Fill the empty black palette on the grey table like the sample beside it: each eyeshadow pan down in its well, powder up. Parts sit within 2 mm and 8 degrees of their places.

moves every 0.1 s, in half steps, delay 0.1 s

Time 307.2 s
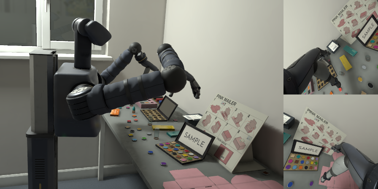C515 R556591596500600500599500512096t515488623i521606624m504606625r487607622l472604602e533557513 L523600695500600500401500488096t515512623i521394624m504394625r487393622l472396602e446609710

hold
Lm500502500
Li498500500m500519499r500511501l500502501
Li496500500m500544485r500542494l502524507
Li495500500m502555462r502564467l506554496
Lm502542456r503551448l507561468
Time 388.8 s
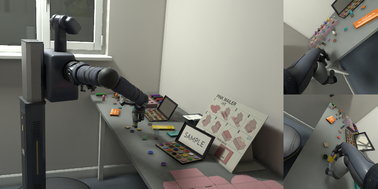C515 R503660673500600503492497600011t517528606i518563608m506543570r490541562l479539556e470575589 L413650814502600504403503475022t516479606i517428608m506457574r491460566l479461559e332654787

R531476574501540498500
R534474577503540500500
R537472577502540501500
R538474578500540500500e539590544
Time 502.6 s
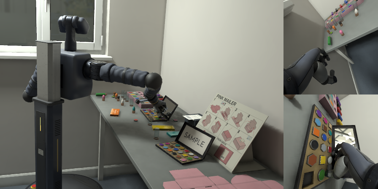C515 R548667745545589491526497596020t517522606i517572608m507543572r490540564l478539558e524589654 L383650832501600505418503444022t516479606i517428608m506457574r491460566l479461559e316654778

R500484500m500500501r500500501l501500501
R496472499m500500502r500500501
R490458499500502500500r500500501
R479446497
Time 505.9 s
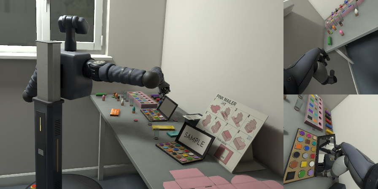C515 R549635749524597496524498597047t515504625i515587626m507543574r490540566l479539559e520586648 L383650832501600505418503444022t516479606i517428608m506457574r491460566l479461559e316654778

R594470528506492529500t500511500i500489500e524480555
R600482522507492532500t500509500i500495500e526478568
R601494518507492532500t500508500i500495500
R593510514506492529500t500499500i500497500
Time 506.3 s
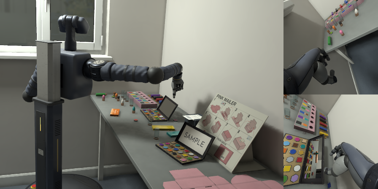C515 R569630754502600501519499598030t515514625i515575626m507543574r490540566l479539559e526582659 L383651832501600505418503444022t516479606i517428608m506457574r491460566l479461559e316654778

R576526510505492528500t500509498i501486497m500500498r500500499l500500499
R541554493505490528500t500504500i500499500m499500500r500500501l500500501
R508576475505488528500t500505500
R496586462502486525500i499506501r500500501
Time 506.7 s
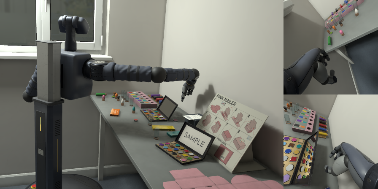C515 R580638755480598504511498599020t515521624i516568625m506543573r490540566l479539559e530584677 L383651832501600505418503443022t516479606i517428608m506457574r491460566l479461559e316654778

R492586457502482523500
R480574446501478520500
R467556437498474517500
R463542442498478511500
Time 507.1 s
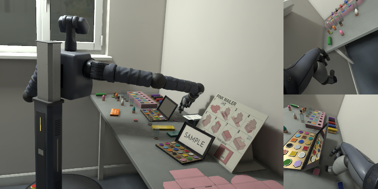C515 R576655745463593501497498600022t515521625i515572625m506543574r490540566l479539560e531594683 L383651832501600505418503444022t516479606i517428608m506457574r491460566l479461559e316654778

R467536459499484507500
R479528479
R488520492
R496510499
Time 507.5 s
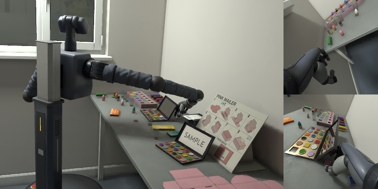C515 R570662737459591497487498599022t515521625i515572625m506543574r490540566l479539560e530598679 L383650832501600505418503444022t516479606i517428608m506457574r491460566l479461559e316654779

hold
hold
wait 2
R500510500500498500500
R498520499
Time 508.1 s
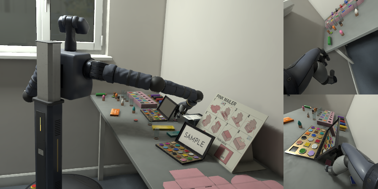C515 R570662737459591497488498599022t515521625i515572625m506543574r490540566l479539560e530598679 L383650832501600505418503444022t516479606i517428608m506457574r491460566l479461559e316654779

R500522500
R500518500
hold
hold
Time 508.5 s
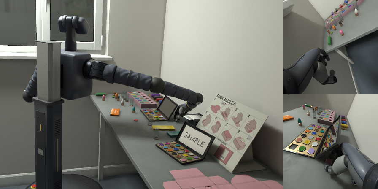C515 R570666737459591496487498599022t516521625i515572625m506543574r490540566l479539560e530600681 L383650832501600505418503444022t516479606i517428608m506457574r491460566l479461559e316654779

R500504500
Rt499500500
hold
Rt499505500i500496500
Ri500495500
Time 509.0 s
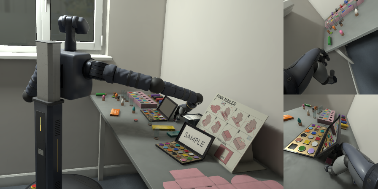C515 R570666737459591496487498599021t516522625i515572625m506543574r490540566l479539560e530600681 L383651832501600505418503444022t516479606i517428608m506457574r491460566l479461559e316654779

Rt499505500
Rt499506500i500495500
Rt499506500i500495500
Rt499507499i500495500
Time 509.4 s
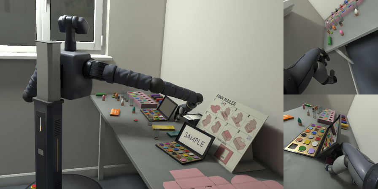C515 R570666737460591496487498599015t516525625i515567625m506543574r490540566l479539560e530600681 L383650832501600505418503444022t516479606i517428608m506457574r491460566l479461559e316654779

Rt499507499i500495500
Rt498507499i500495500
Rt498504499i500496499m500501500r500500499l500500499
Rm500501498r500500498l500500498
Rt499504499r500500497
Ri500498499m500500497l501500498
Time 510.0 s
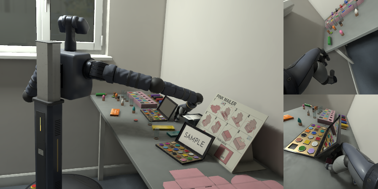C515 R570666737459591496487498599011t516527625i515563626m506544573r490540565l478539559e530600681 L383650832501600505418503444022t516479606i517428608m506457574r491460566l479461559e316654779

hold
hold
R500492500
R504480501500502500500
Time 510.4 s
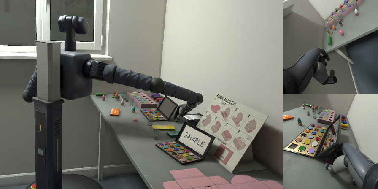C515 R570666737459591496487498599011t516527625i515563625m506544571r490540563l479539557e530600681 L383650832501600505418503444022t516479606i517428608m506457574r491460566l479461559e316654779

R519466508500508500500
R530452518500512500500
R533432529500512500500
R530412536500508500500
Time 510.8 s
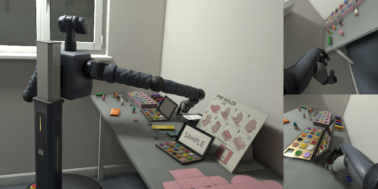C515 R574658739459591499493498600011t515528625i515564625m506544571r490540563l479539557e530598683 L383650832501600505418503444022t516479606i517428608m506457574r491460566l479461559e316654779

R518400534500504500500
R503400527500502500500
R477418509
R451438492e496468412
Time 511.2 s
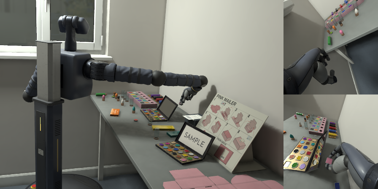C515 R577638746459591500496498600011t515528625i515564625m506544571r490540563l479539557e531591688 L383651832501600505418503443022t516479606i517428608m506457574r491460566l479461559e316654779

R429468481500496500500e488478397
R410502476502492501500
R402530473502488501500
R402540473502484501500
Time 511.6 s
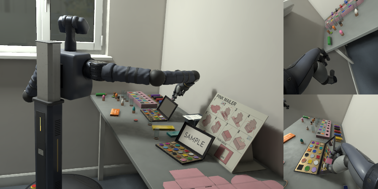C515 R560634742460591498492498600011t515528625i515564625m506544571r490540563l479539557e529587668 L383651832501600505418503444022t516479606i517428608m506457574r491460566l479461559e316654779

R407550473500482500500
R410556473500480500500
R416562472500484503500
R423566470500488503500
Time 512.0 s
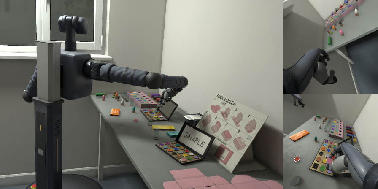C515 R541644736460592493479498598011t515528625i515564625m506544571r490540563l479539557e524588654 L383650832501600505418503444022t516479606i517428608m506457574r491460566l479461559e316654779

R441568476500492500500t501504499m500500499r500501499l500500499
R469566487
R490552497500498500500
R499534502
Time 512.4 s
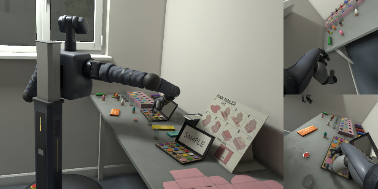C515 R530658732461591491474498597011t516528625i515564625m506544570r490541563l479539556e521589650 L383650832501600505418503444022t516479606i517428608m506457574r491460566l479461559e316654779

R500516500
hold
hold
hold
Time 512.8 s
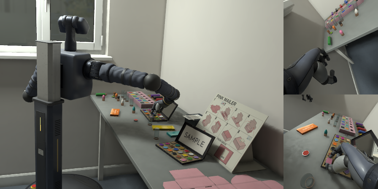C515 R530662732460591491474498597011t516528625i515564625m506544570r490541562l479539556e522590651 L383650832501600505418503444022t516479606i517428608m506457574r491460566l479461559e316654779

hold
hold
R500500500
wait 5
R500502497
R501504496
R501506496
R500506497
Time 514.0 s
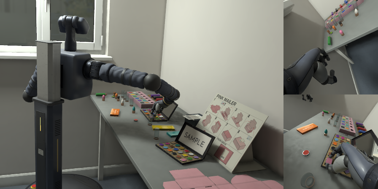C515 R530662732460591491474498597011t516528625i515564625m506544570r490541562l479539556e522590651 L383651832501600505418503444022t516479606i517428608m506457574r491460566l479461559e316654779

hold
hold
hold
Rt500502500i500498500
Rt499500500i500499500
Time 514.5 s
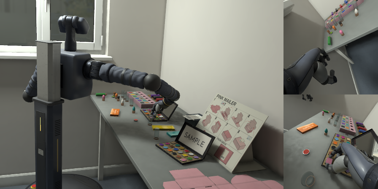C515 R530663731460591491474498597011t516528625i515564625m506544570r490541562l479539556e522590651 L383650832501600505418503444022t516479606i517428608m506457574r491460566l479461559e316654779

Rt500498500i500501500
Rt500497500i500503500
Rt501496500i500505500
Rt500496500i500506500m500500501r500500501l500500501
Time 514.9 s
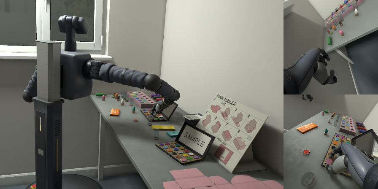C515 R530663731460591491474498597014t516526625i515566626m506544570r490541562l479539556e522590651 L383650832501600505418503444022t516479606i517428608m506457574r491460566l479461559e316654779

Rm500500502r500500502l500500502
hold
Rm500500502r500500502l500500502
Rt499500500m500500502
R500498500r500499501
R500496500m500500502r500499501
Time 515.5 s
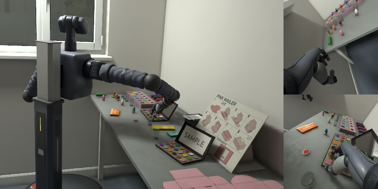C515 R530663731460591491474498597020t516522625i515571626m506544573r490541565l478539559e522590651 L383650832501600505418503444022t516479606i517428608m506457574r491460566l479461559e316654779

R500492500m500500501
R500484500
R500484500
R500490500
